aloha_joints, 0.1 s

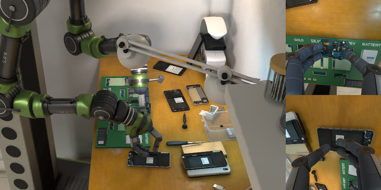R joints 1 -26 126 17 -42 161, 435 -195 54, 34 7 -94, -92 -20 -34, 12, tips 0 -15 146, 12 14 146, -12 14 147. L joints -32 -9 124 22 -86 134, 371 13 76, 9 10 -99, 18 -98 -8, 44, tips 0 31 145, 12 -30 147, -12 -30 147. Torso joints 578. Base. Camera 624 -1255 1054, -16 80 -58, 98 20 0
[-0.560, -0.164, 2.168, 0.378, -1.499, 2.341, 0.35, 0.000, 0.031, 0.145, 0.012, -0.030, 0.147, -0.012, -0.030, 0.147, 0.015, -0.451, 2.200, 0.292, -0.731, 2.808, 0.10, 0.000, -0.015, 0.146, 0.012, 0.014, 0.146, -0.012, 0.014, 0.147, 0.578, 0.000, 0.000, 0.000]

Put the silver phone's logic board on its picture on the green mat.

[-0.467, -0.304, 2.249, 0.456, -1.492, 2.282, 0.23, 0.000, 0.020, 0.143, 0.012, -0.021, 0.145, -0.012, -0.021, 0.145, 0.014, -0.451, 2.200, 0.291, -0.731, 2.808, 0.09, 0.000, -0.015, 0.145, 0.012, 0.015, 0.147, -0.012, 0.014, 0.146, 0.578, 0.000, 0.000, 0.000]
